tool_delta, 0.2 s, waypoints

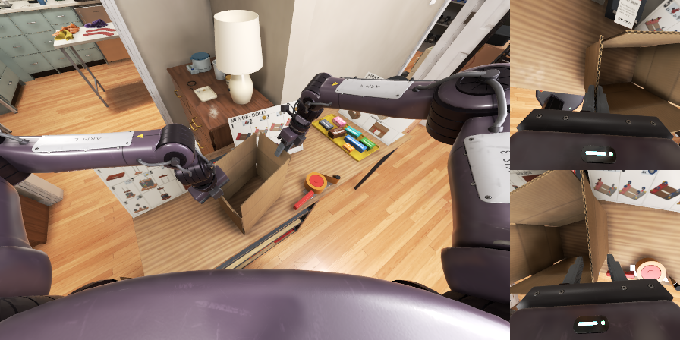R 111 519 466, -31 95 -3, 73 26 63, 45. L -127 534 281, 10 97 20, 74 -21 64, 3. Base. Head 0 54. Camera 811, 0 81 58, 100 0 0

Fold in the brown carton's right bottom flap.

R500486496501498500500 L500500500500500500498 B500500500 E499500
